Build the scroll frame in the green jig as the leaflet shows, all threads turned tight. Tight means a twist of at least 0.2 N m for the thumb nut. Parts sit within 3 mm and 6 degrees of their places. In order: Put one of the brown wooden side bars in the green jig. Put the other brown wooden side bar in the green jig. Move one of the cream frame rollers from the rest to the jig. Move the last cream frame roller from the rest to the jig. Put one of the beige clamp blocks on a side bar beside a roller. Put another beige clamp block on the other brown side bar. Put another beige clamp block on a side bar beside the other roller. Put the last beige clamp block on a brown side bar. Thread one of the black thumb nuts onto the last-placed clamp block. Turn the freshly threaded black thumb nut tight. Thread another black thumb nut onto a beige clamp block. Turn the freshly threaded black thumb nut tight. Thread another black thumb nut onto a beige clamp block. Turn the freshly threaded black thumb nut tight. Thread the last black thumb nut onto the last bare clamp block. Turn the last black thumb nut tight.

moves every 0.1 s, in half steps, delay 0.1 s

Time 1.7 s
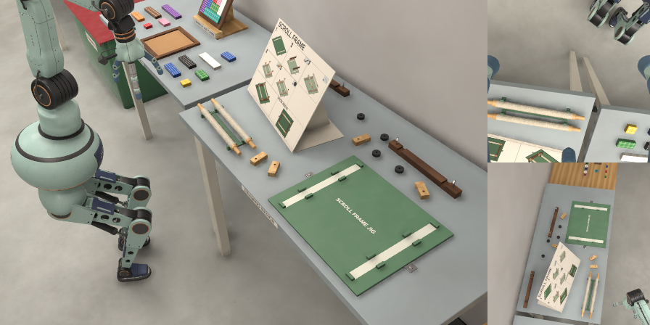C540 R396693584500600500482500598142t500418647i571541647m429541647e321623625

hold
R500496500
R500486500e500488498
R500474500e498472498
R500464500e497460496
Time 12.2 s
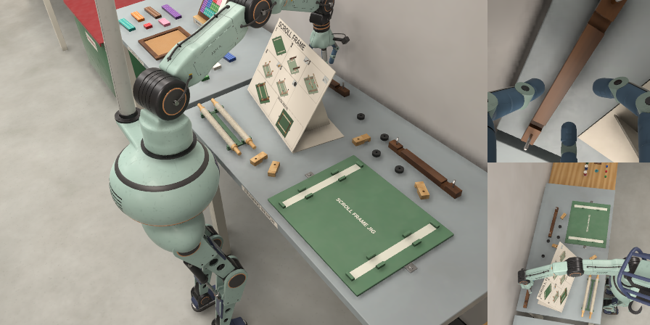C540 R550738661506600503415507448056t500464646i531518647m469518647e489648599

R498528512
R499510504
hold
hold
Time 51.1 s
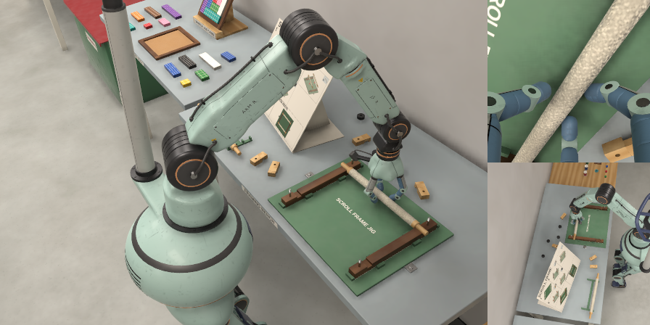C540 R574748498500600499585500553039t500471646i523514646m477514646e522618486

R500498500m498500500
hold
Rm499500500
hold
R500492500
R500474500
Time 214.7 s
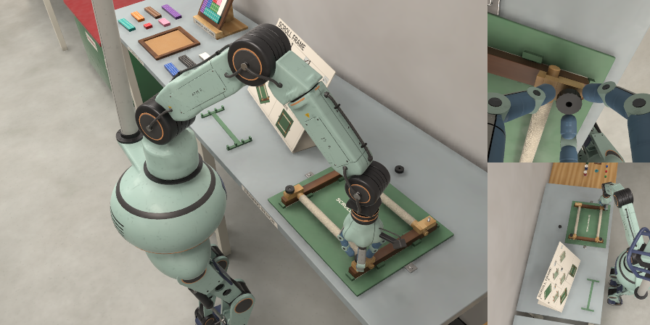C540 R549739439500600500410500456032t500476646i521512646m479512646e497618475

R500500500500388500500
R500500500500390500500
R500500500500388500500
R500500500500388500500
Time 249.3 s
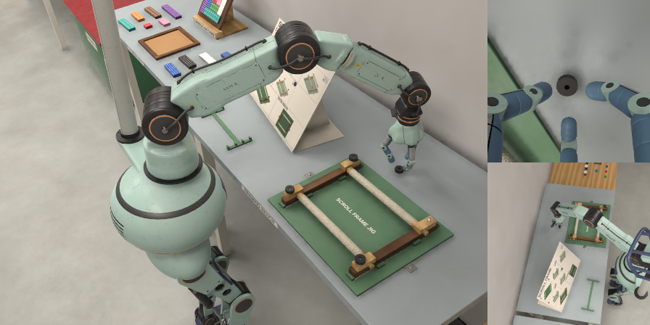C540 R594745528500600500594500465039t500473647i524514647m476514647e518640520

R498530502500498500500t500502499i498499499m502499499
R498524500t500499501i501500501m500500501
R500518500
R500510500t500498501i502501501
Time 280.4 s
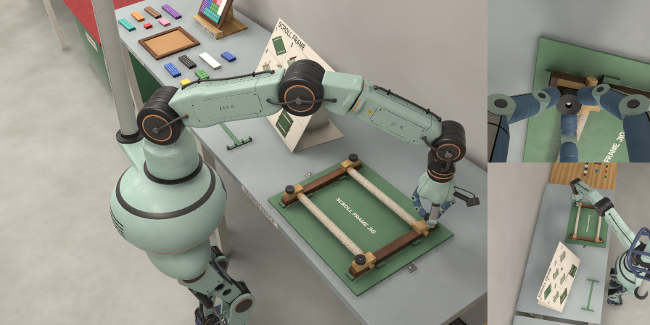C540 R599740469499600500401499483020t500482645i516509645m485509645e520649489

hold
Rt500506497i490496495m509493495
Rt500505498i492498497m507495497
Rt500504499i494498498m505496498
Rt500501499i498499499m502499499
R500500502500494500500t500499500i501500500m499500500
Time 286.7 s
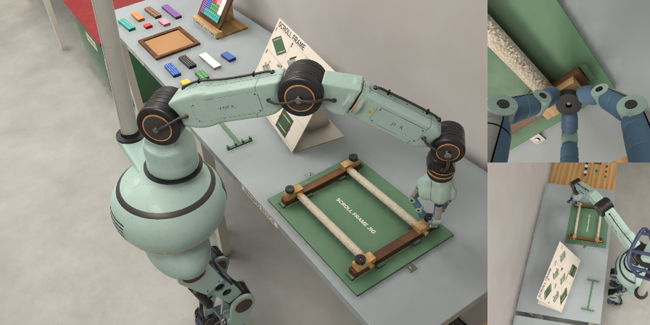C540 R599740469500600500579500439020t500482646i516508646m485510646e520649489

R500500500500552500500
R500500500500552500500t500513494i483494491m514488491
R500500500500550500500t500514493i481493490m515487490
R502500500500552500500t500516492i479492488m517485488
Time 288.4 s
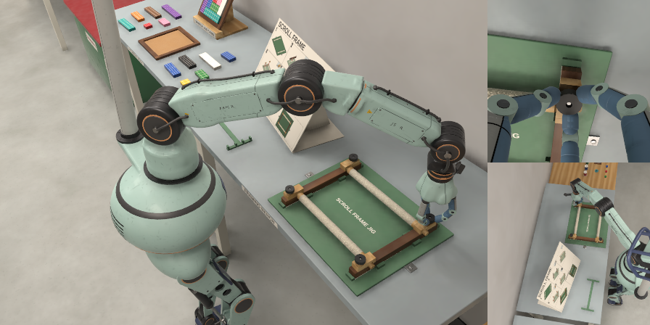C540 R598740469500600500513500401019t500482646i517508646m486510646e520649489

R500500502500534500500
R500500502500534500500
R500500500500498500500i476496488m514481489
hold
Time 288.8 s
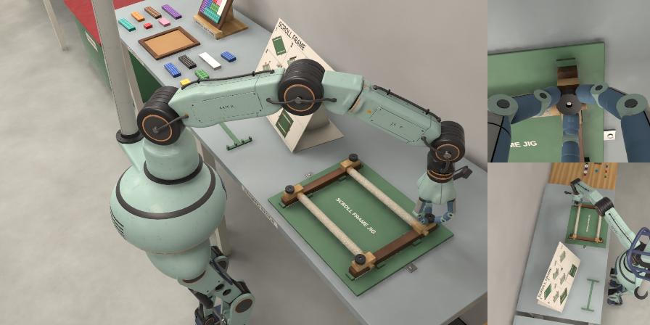C540 R598740469500600500492500400019t500482646i517507646m487511646e519649489

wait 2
Rt501515492i476497488m514480488
Rt501513494i479496490m512483490
Rt500506498i491499497m505493497
Rt500499500i501500500m500501500
Rt500497500i502501500m498501500
Rt500495500i503503500m496502500
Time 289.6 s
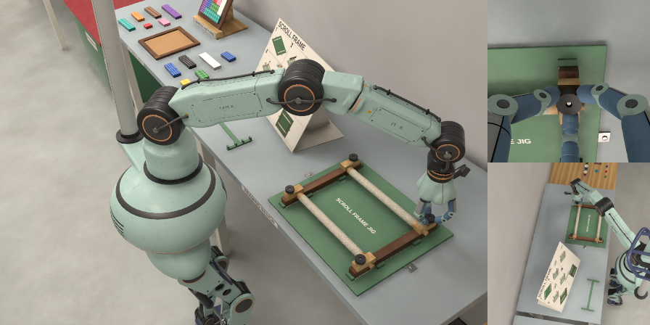C540 R598740469500600500499500400021t500481647i518508647m486511646e519649489

Rt500494500i504504500m492502500
Ri504505500
Ri502503500m495501500
Rm498500500
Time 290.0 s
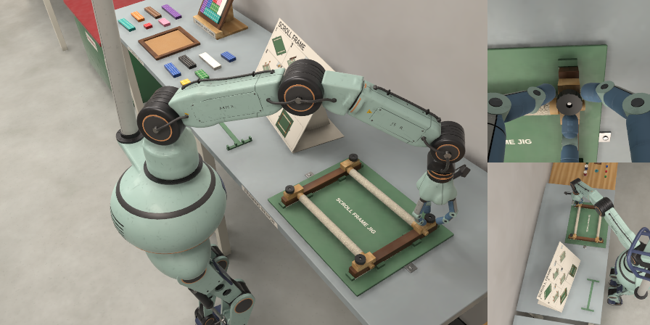C540 R598740469500600500499500400033t500475647i522511647m479513646e519649489

hold
hold
R498476500
R496452501t500494500i506503500m495503500
R487432504t500482500i516509500m484509500
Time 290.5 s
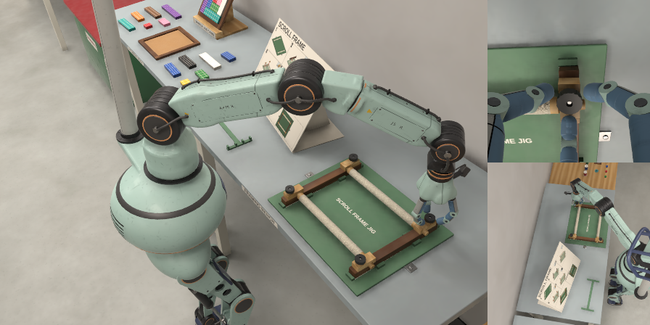C540 R598738469500600500499500400035t500474647i522513646m478513646e519648489

R477426506t500482500i516509500m484509500
R462424509
R451428514
R445440515
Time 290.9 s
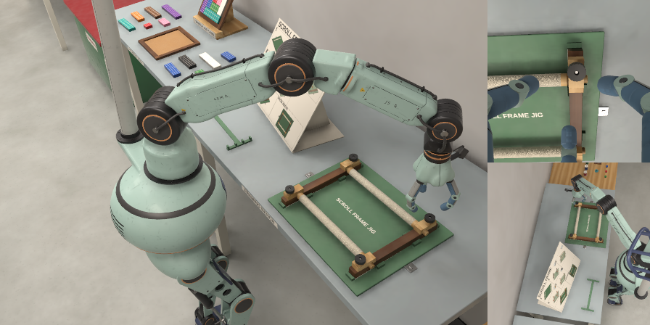C540 R593723470501600500499500400070t500457647i537521647m463522647e514634491

R447454513
R453462512500500502500
R462470509
R479482506
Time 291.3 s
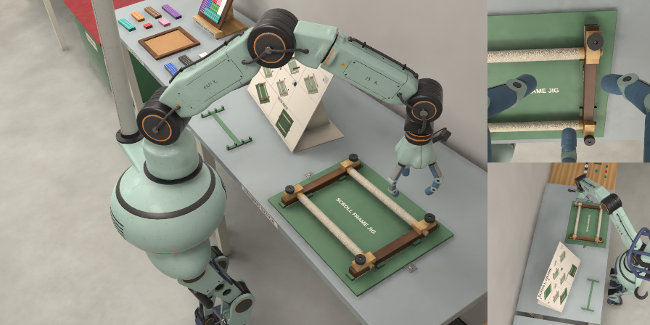C540 R582712473501600500499500400073t500455647i539522647m461523646e504618494

hold
R500500500
hold
hold
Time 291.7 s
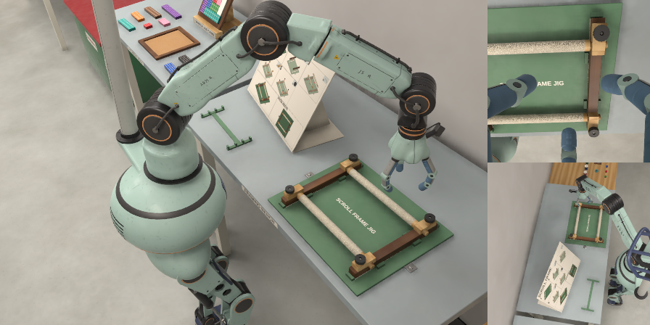C540 R579710474500600500499500400073t500455647i539522647m461523646e502615495

hold
hold
hold
hold
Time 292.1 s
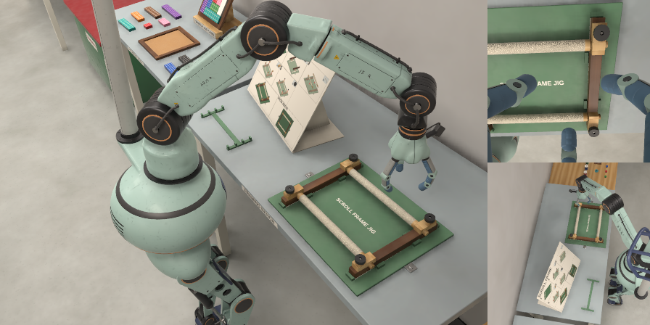C540 R579710474500600500499500400073t500455647i539522647m461523646e502615495

hold
hold
hold
hold
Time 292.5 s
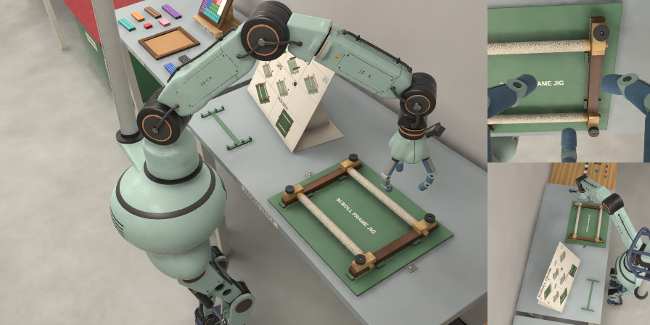C540 R579710474500600500499500400073t500455647i539522647m461523646e502615495

done
